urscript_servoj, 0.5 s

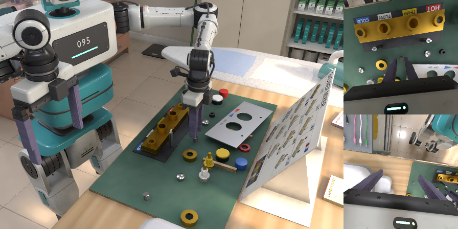R joints 122 60 -92 112 -64 108 -136, 371 -276 269, 0 0 -100, -21 98 0, 128. L joints 92 42 -96 105 90 -85 75, 446 174 56, 0 0 -100, -21 98 0, 27. Torso joints 391. Base. Camera 944 -594 762, -50 65 -57, 79 62 0
servoj([2.1340, 1.0419, -1.6018, 1.9466, -1.1257, 1.8862, -2.3810]) # right
rq_move(0) # right
servoj([1.6012, 0.7312, -1.6731, 1.8370, 1.5721, -1.4818, 1.3134]) # left
rq_move(200) # left
set_torso([0.391])
set_base([0.000, 0.000, 0.0000])

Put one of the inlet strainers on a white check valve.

servoj([2.1332, 1.0429, -1.6022, 1.9477, -1.1264, 1.8852, -2.3812]) # right
servoj([1.5814, 0.7234, -1.7139, 1.8263, 1.5451, -1.4332, 1.3128]) # left
set_base([0.000, 0.000, -0.0004])
